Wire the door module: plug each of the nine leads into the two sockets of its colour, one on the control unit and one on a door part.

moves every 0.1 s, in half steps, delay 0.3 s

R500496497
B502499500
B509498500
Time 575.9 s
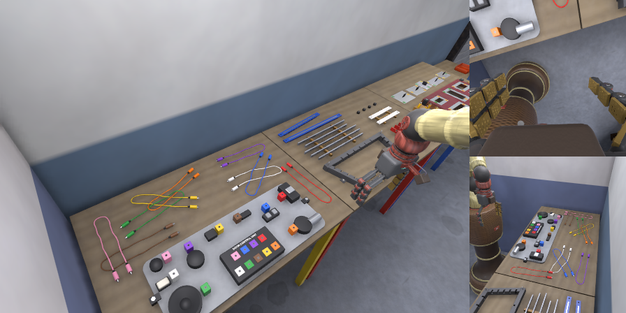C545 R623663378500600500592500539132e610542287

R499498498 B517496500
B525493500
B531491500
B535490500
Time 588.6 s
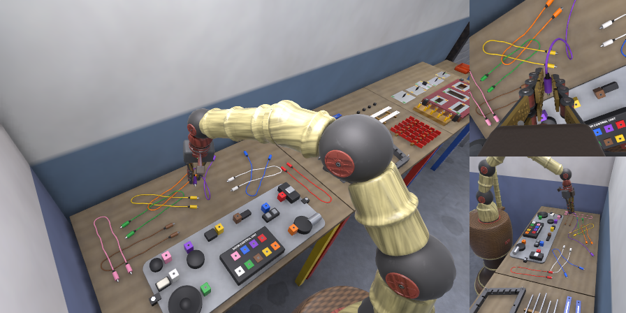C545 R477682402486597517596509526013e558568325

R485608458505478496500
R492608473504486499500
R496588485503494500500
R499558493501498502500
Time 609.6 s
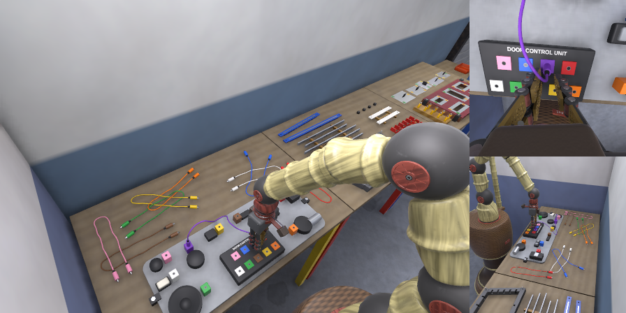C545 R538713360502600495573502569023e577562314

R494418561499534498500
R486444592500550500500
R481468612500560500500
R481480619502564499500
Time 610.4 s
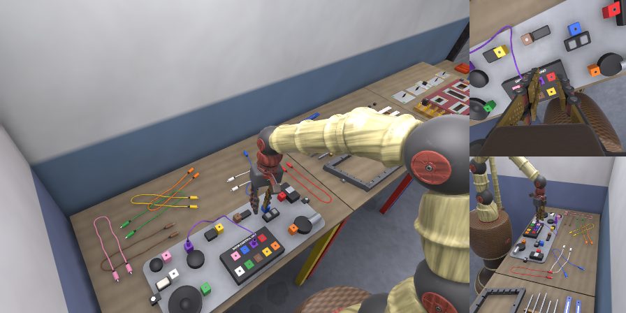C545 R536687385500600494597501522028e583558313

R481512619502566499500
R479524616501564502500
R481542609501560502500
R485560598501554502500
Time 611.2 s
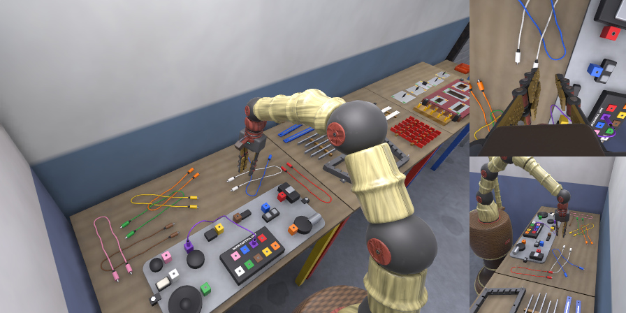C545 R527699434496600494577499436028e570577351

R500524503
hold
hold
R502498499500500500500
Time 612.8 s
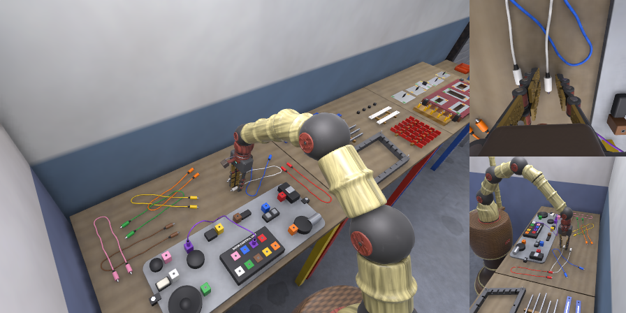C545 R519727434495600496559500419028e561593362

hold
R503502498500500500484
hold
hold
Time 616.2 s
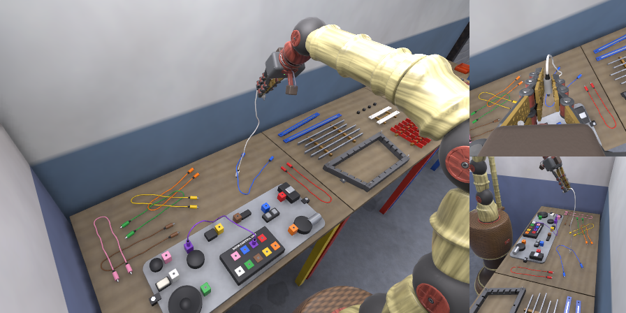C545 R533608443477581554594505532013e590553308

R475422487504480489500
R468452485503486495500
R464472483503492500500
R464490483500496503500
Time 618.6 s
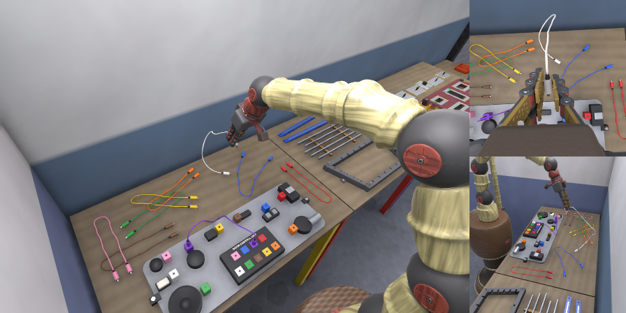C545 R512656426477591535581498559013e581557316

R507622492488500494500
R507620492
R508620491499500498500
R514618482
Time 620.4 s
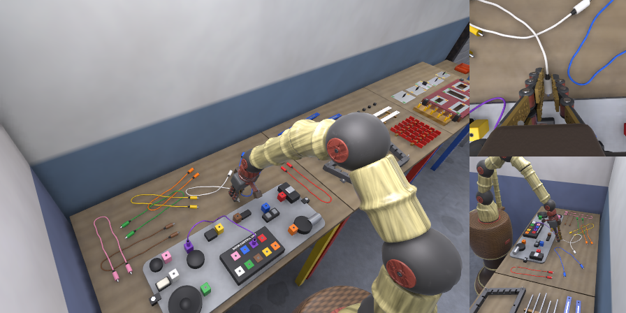C545 R518722418484596522581500559013e567577341

R512502486
R511490489
R510486487
R513486485
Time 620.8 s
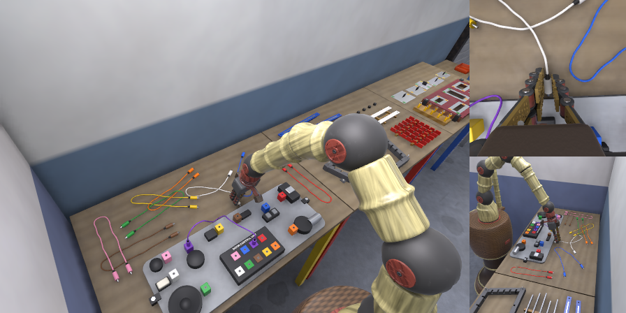C545 R519725415484596522581500559013e566578341

R515488483
R515490483
R513494485
R510496487
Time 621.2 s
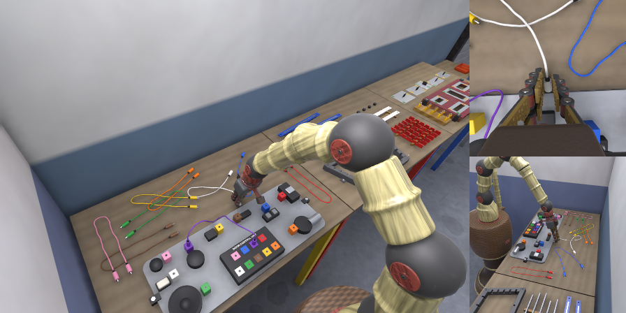C545 R521723413484596523581500559014e569576338

R507494492498500501493
R505478496
R500458500
R497426502
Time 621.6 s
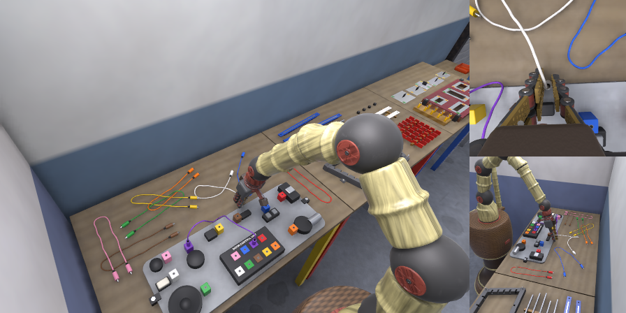C545 R523722411484596523581500559014e569575337

R492404499
R482394484499500498500
R472396464
R457410442499500498500
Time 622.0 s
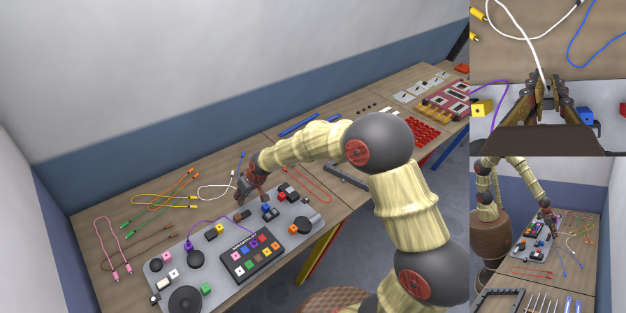C545 R523714410483596522581500559013e572571333

R446428425496500498500
R438448414
R433464408496500498500
R432478403494500499500
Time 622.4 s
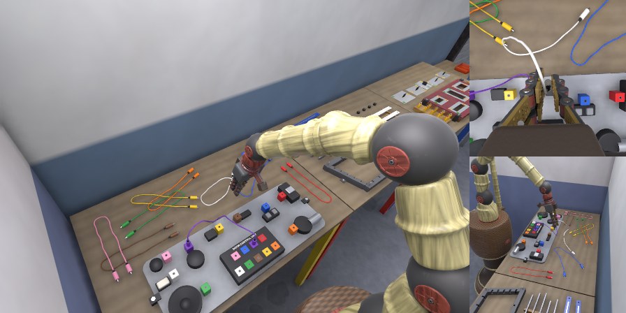C545 R516693403484596522581500559012e576562319

R431486402
R431494402494498499500
R431498402
R428504401494500499500
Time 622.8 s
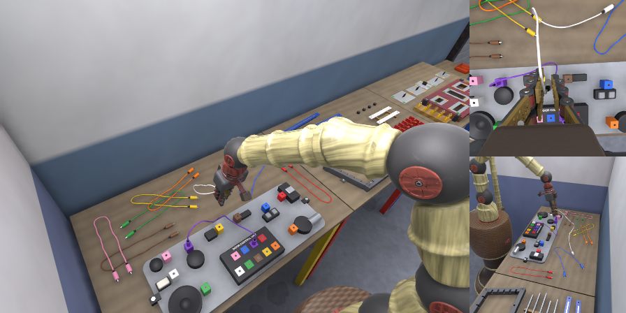C545 R502685384487597520581499559012e576559309

R430508400494500499500
R431516402
R433528405496500501500
R441544414494500499500
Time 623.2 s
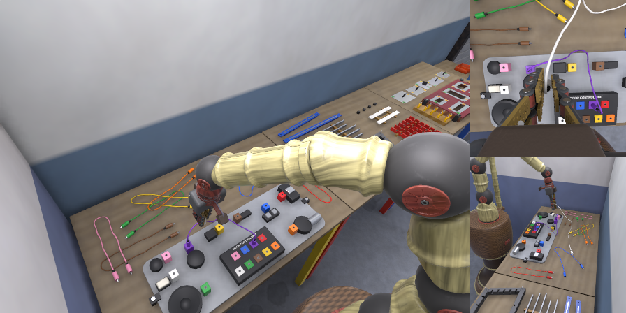C545 R487685363488598518581499559012e571559304

R449556428
R465554452
R481542472
R495522487
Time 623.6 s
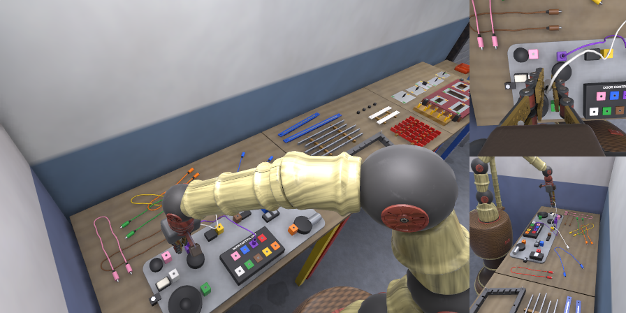C545 R473691343490598516581499559012e561562302

hold
hold
hold
R502506499496500498500
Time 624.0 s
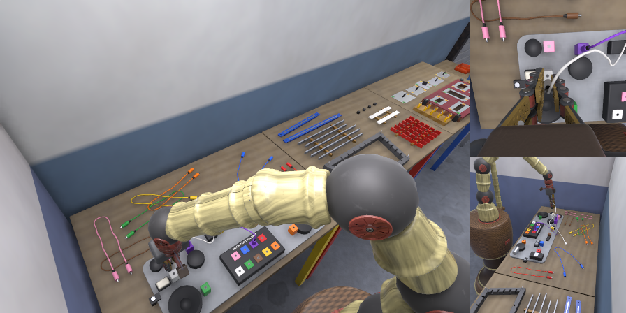C545 R467701336489598515581500559012e554566301

R501516502492500496500
R500528503489500496500
R498532504490500497500
R500530503493500498500
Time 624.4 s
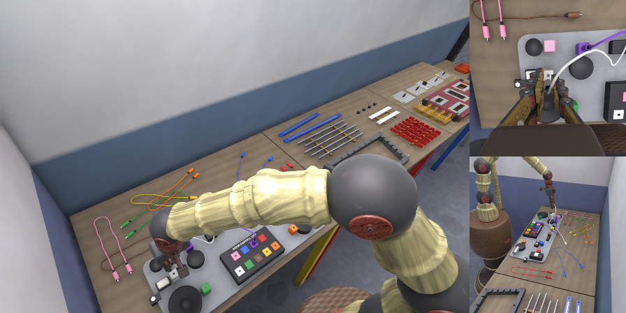C545 R467701336490599513581500559012e553567302

R503524500
R504520499
R503516498
R503516498
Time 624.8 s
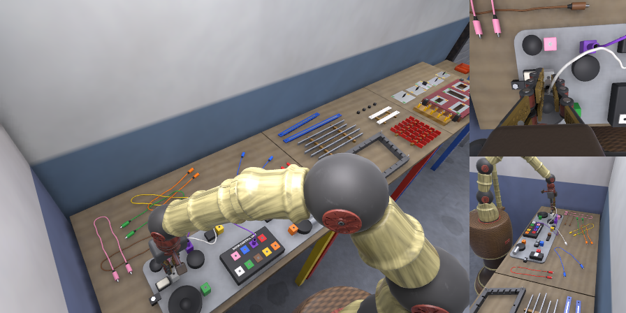C545 R467708337493600507581502559012e548570305

R502514499
R502514499
R503520498
R505518496
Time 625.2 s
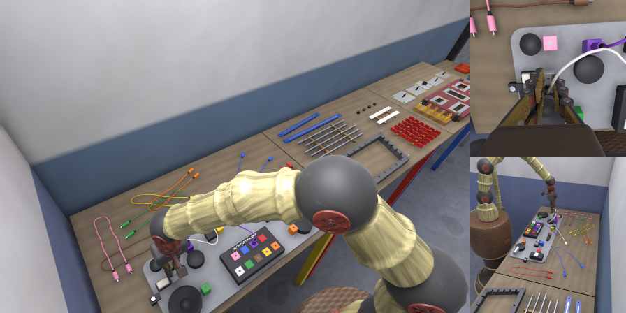C545 R467713337493600506581502559012e545572306

R505516496
hold
hold
R503506498
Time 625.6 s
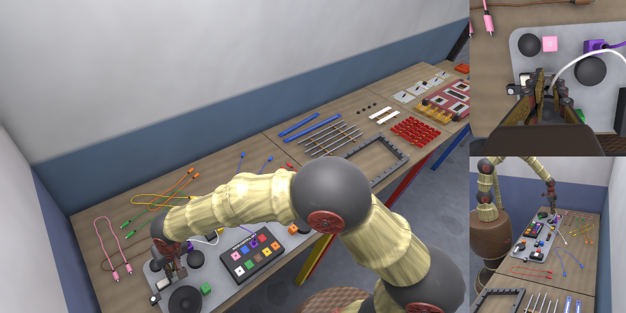C545 R467715337493600507581502559012e544573307

R501500502500500500510
R501498502
hold
hold
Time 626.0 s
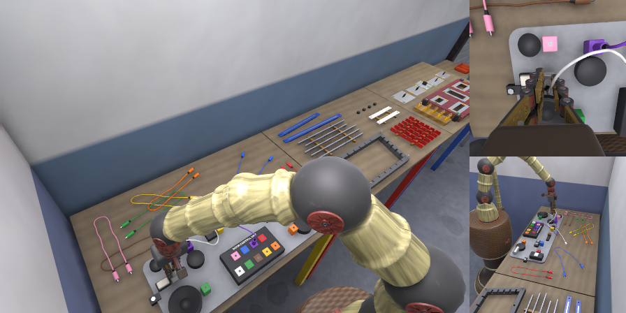C545 R467715337493600507581501559012e544574307

Re491492505
hold
R505494496501500502500
R508490491507500505500
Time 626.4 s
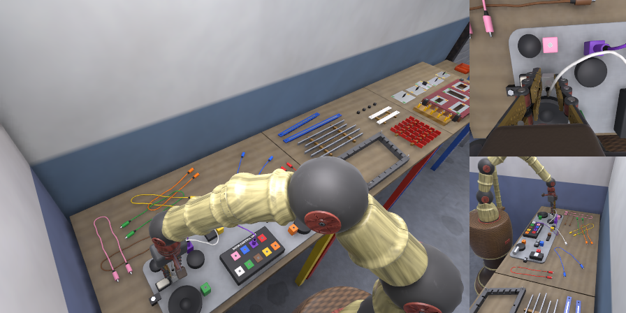C545 R466715337493600507581502559023e543573307

R513480485513500510500
R518448478517500512500
R518418478517498512505
R519398498512490506500
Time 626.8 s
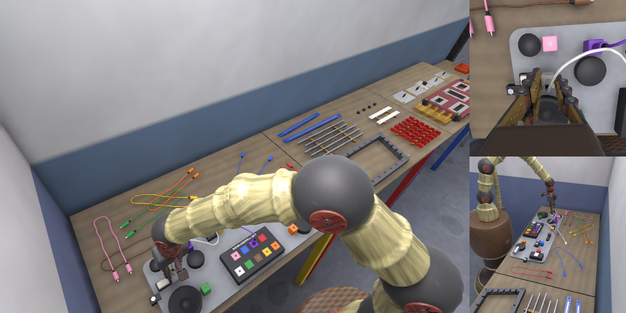C545 R467715336491599510581502559023e545572306

R521400524506478495500
R529422563505458486500
R536450594505438481500
R542474609504428476500
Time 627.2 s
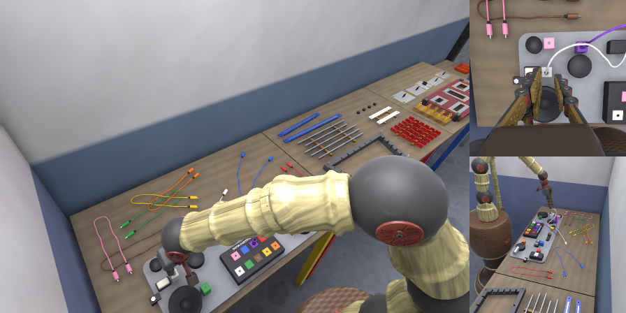C545 R472694335483597519576500565023e562562298

R545484612504424476500
R546492614504422479500
R547494615502420480500
R548498617502418480500
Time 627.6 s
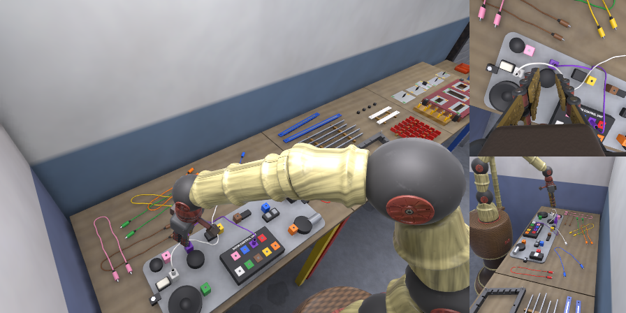C545 R479688357489598515533489594028e565560306

R547502618502418480500
R547512618501420482500
R547522615499420483500
R545540609499424486500
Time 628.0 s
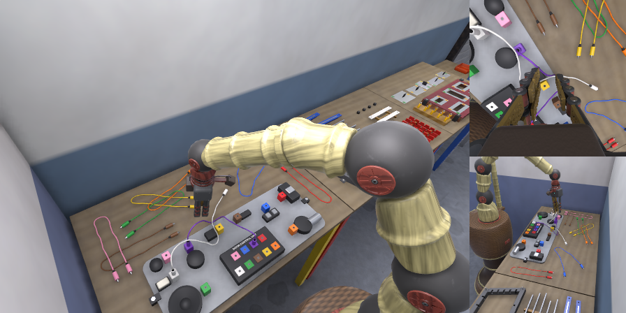C545 R488687380494599511480488597028e563562314

R540556600497430487500
R533578581497442490500
R525592564499456493500
R517582538501472494500
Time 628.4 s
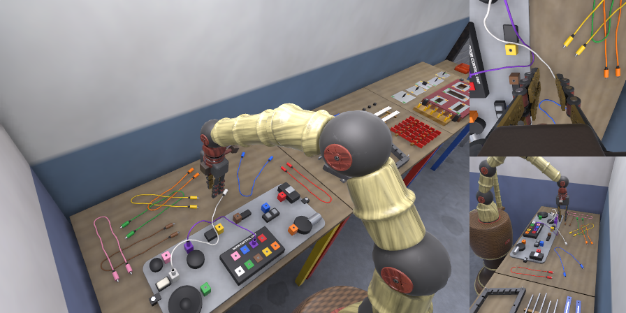C545 R497694404500600507429495570028e559569330

R509560518500486497500
R507530505
hold
R502498499
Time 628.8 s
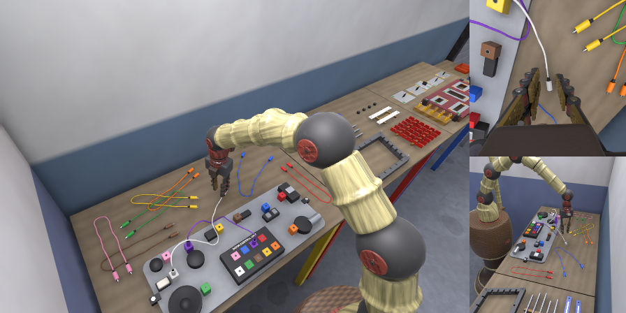C545 R501712416504600505412501547028e554580344

hold
hold
hold
R507504505500498500500
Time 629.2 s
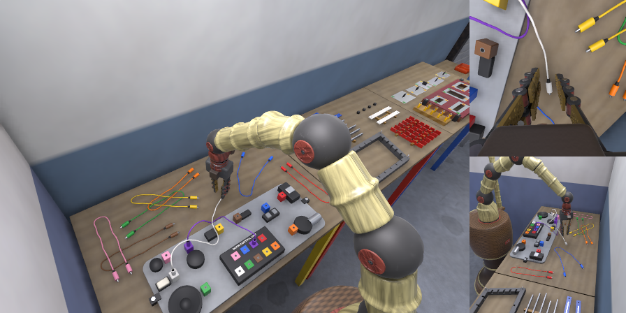C545 R501714416503600506411500546028e553582346

R510512513501496502500
R516524523501494502500
R519532531500494500500
R518536529500494500500
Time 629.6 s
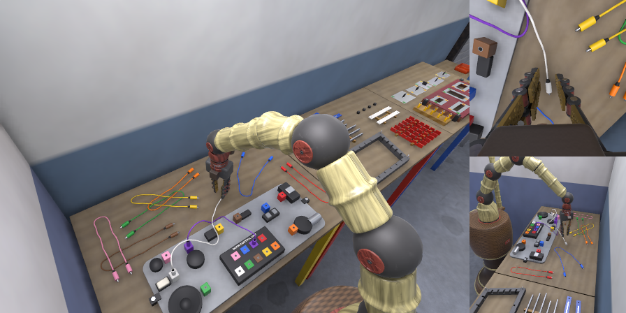C545 R501716417503600506411500545028e552583346

R513534523
R509528511501498502500
R505522503
R503514500
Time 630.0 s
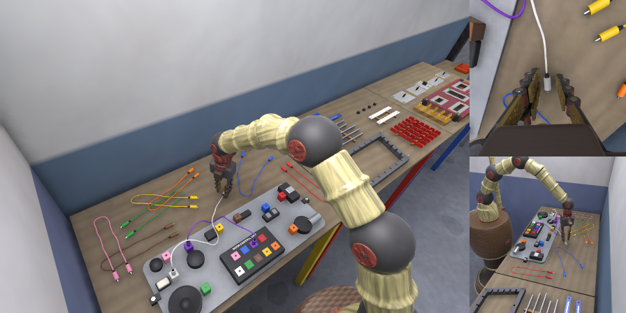C545 R504723424503600506409500541028e552588352

R503508500502498499500
hold
R502502499500500500485
hold
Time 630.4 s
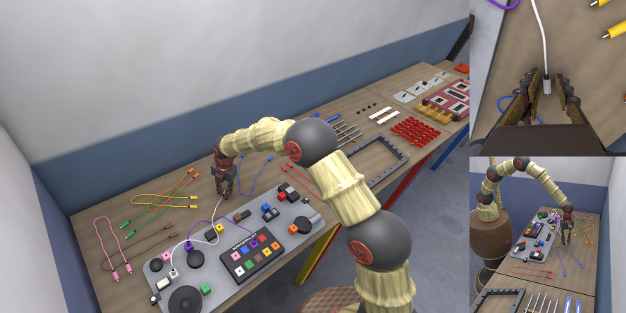C545 R505728425502600506409500541028e551591354

hold
hold
hold
hold
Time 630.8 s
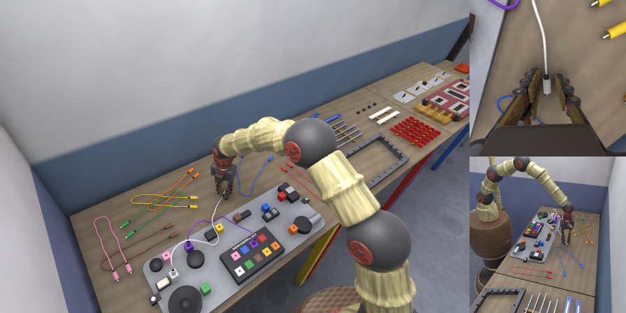C545 R505728425503600506409500540027e551591354

R502500499501500502497
hold
hold
R502500499501500502496
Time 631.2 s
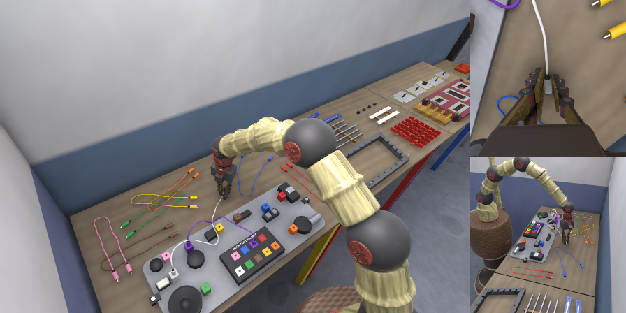C545 R505728425503600506408500540013e551591354

R502500499501500502508
hold
hold
hold
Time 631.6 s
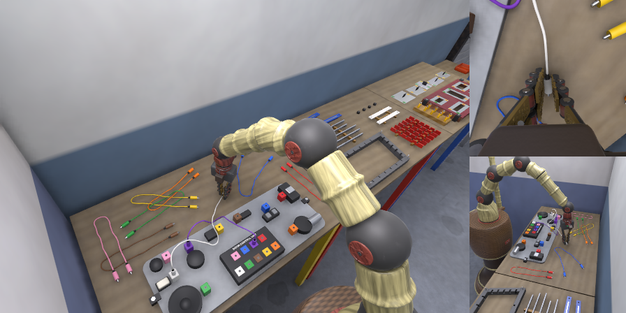C545 R505728425503600506408500540013e551591354

hold
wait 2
R502486499500502500500
R502468499501506502500
R502432493502516503500
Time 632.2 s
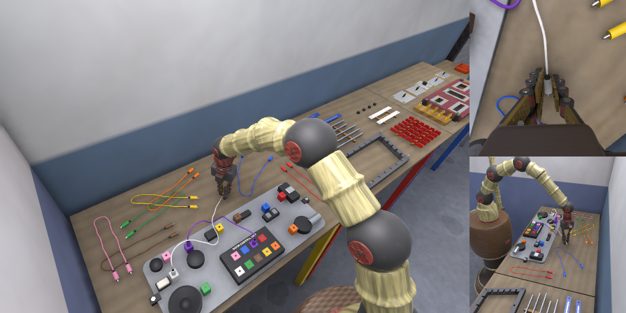C545 R505728425503600506408500540013e551591354

R503406488504530505500
R501402482505552509500
R500418474504572512500
R499442473504582515500
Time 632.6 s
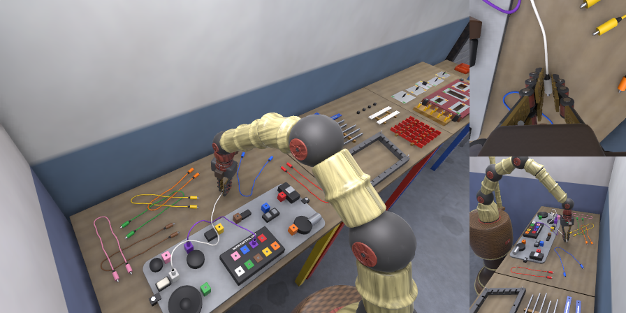C545 R505719424502600507412498548013e553587351

R497464474504586518500
R497482474500586520500
R497490474500586520500
R499496473499588521500
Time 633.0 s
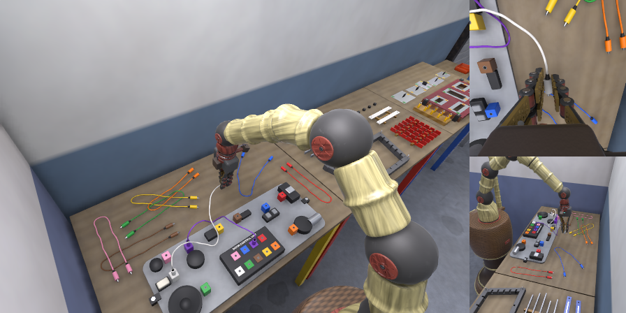C545 R504704419497599512450488586013e559576342

R498504471499588524500
R499516473499586524500
R499530473496584524500
R499552476496578524500
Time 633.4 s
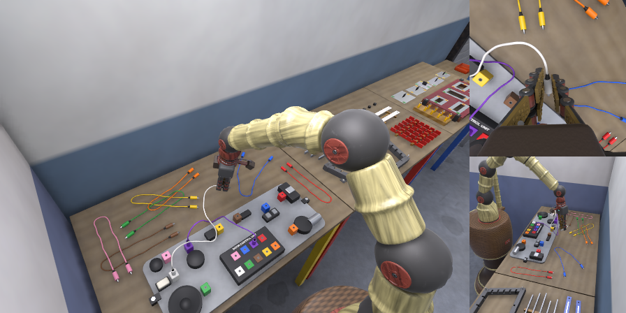C545 R503703413491598516515485598013e562572336

R498568481496566521500
R500566484497544515500
R501548492499522508500
R502522496500508503500
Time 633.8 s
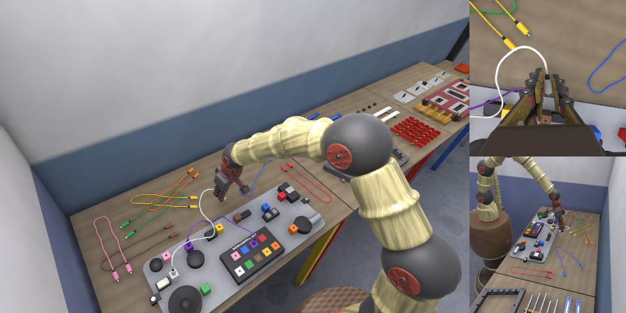C545 R503714408485597521574496568013e561574334

hold
hold
hold
hold
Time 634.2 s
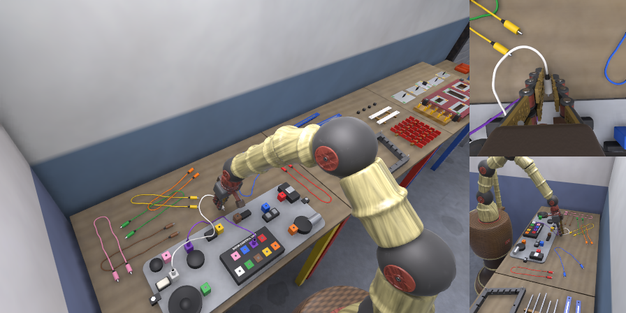C545 R502721407484596522580500560013e559577336

R512500503500502503500
R521504507
R528510506
R528514503
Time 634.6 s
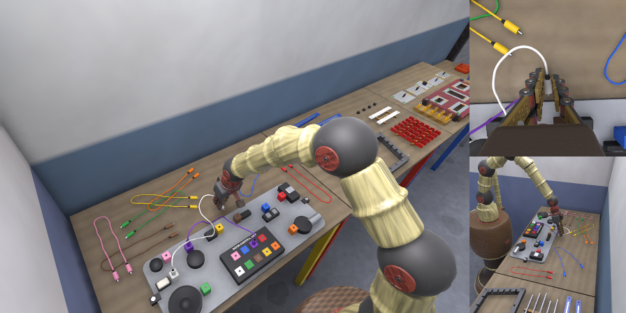C545 R503721407484596522581500559013e560577336

R522514496
R513510490
R510500487
R510492487
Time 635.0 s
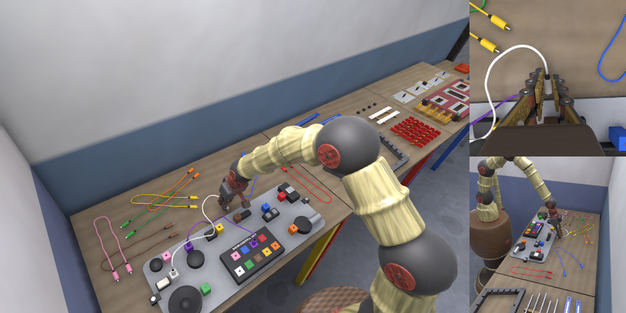C545 R508725408483596522581501559013e561577338

R510486487
R512486486499500498500
R513486485
R512488486
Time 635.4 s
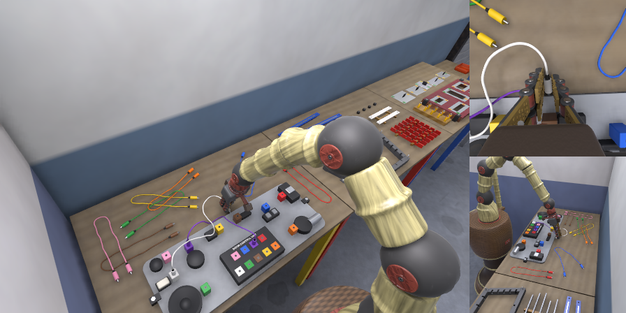C545 R509725406483596523581500559014e562577337

R512492486
R512494486
R509494488
R508492491500500500490
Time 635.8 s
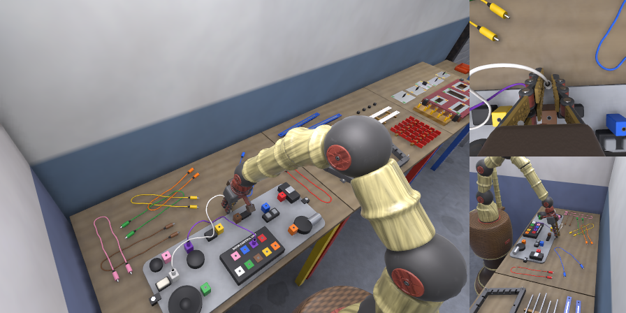C545 R511722404483596523581500559014e564575334

R505476496
R501452502
R497418502499500498500
R501394494
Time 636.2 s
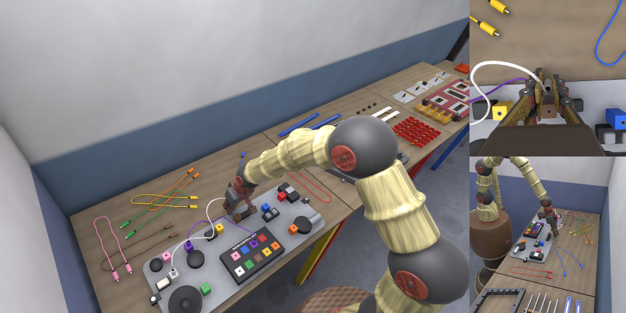C545 R513722402483596523581500559013e565573333

R506384472497498500500
R514392446497496500500
R520410418498496497500
R524432397495496497500
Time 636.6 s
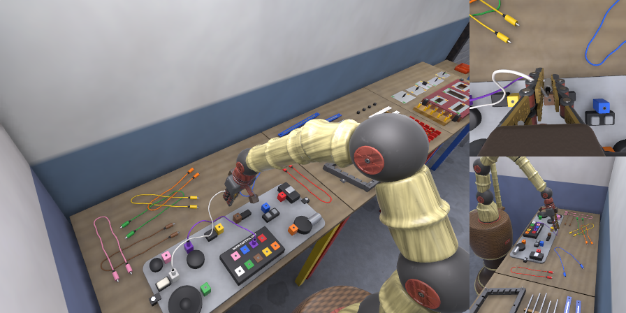C545 R512701400484596522580500560013e573564321

R526458383495494497500
R528478374495492497500
R530492373493492495500
R530502373492492496500
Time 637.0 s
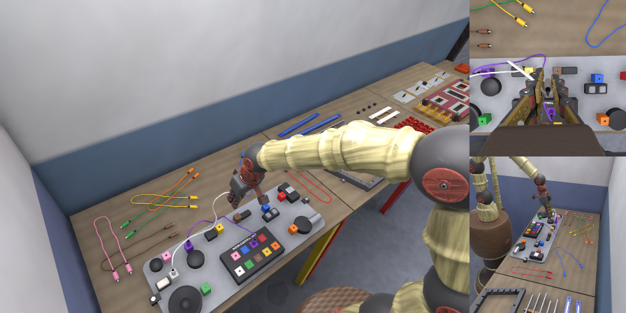C545 R516686383484597520579500562012e582557307

R528516374492494496500
R526530378493494498500
R523550396493494498500
R516562419493494498500
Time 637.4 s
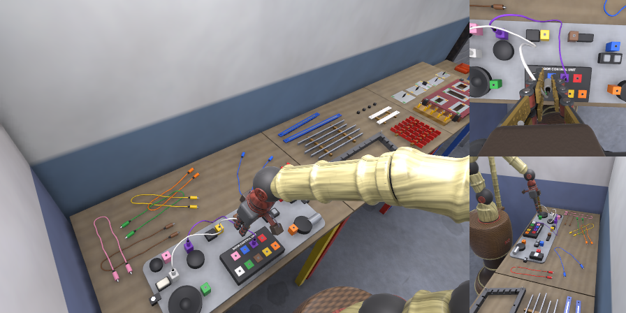C545 R523686352487598517575499566012e597554289

R496556462
R480540500
R476522518
R484508518
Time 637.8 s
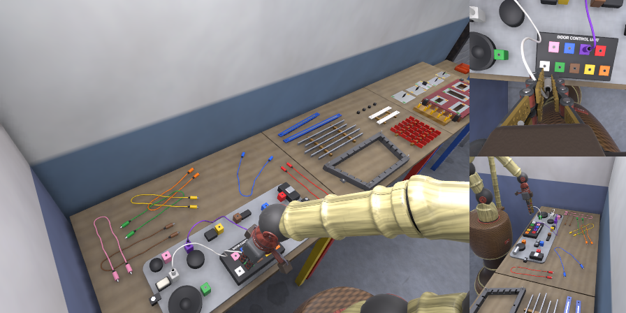C545 R526696336488598514572499569012e599555287

R495498509
hold
hold
hold
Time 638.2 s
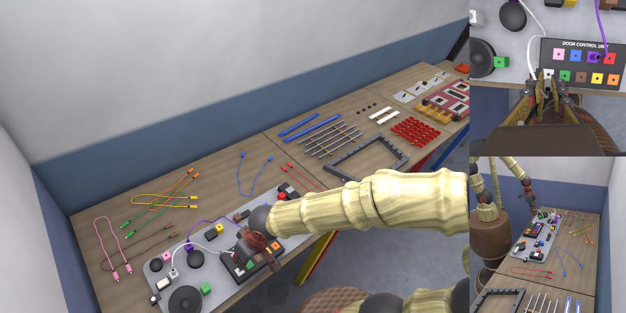C545 R521701339488599512572500569012e591556292

R498500501499500498500
R498504501493500495500
R498508504488500491500
R498512504486500488500
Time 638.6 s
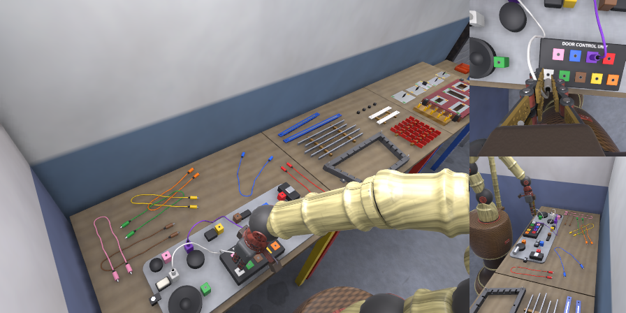C545 R521701339488598513572500569012e591556292

R498514504486500488500
R498514504486500488500
R498514504486500488500
R500516503487500490500
